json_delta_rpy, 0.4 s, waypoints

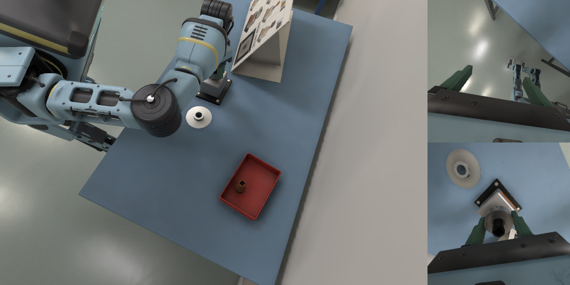R 520 -31 953, -1 0 -100, -61 79 0, 54. L 301 384 1082, 0 0 -100, 0 -100 0, 110. Base. Camera 526 -622 1616, 0 44 -90, 100 3 2

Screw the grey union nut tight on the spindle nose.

{"right": {"position": {"x": 0.4, "y": -1.1, "z": 0.0}, "rotation": {"roll": 0.0, "pitch": 0.0, "yaw": -39.8}, "grip": 0.40}, "left": {"position": {"x": 0.2, "y": -0.3, "z": 0.0}}, "base": {"forward": 0.1, "left": 0.0, "turn_left": 0.0}}
